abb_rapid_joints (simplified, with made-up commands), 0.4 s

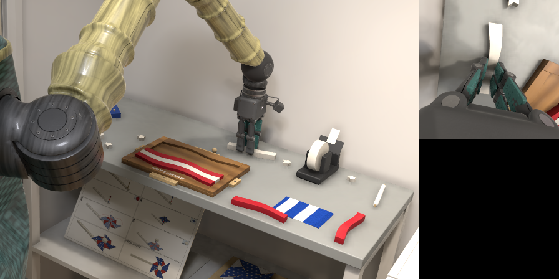R joints 123 5 -27 82 28 -46 71, 820 -504 26, 0 -1 -100, -94 34 0, 18. Torso joints 615. Camera -892 -555 782, 91 8 -40, 13 -99 10
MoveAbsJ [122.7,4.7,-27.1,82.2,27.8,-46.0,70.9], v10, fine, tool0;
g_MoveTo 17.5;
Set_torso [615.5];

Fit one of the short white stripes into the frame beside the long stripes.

MoveAbsJ [124.8,3.9,-27.5,83.9,27.6,-46.7,71.1], v60, fine, tool0;
g_MoveTo 0.0;
